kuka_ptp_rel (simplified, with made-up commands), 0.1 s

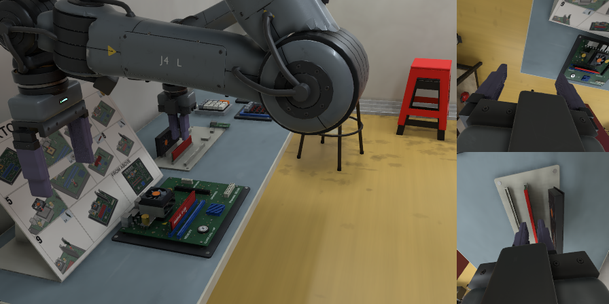R joints -9 43 -20 93 -59 -48 -4, 284 -350 68, 0 0 -100, 100 -5 0, 20. L joints -38 6 -5 142 7 -103 0, 212 242 265, 0 0 -100, 0 -100 0, 94. Torso joints 715. Base. Camera -187 721 550, 27 -86 -42, -96 -27 -5

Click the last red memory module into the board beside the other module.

R: PTP_REL {A1 0.37, A2 -0.41, A3 -0.83, A4 -1.54, A5 1.82, A6 0.38, A7 -1.66}
L: PTP_REL {A1 0.07, A2 0.01, A3 -0.04, A4 -0.04, A5 -0.02, A6 -0.01, A7 0.05}
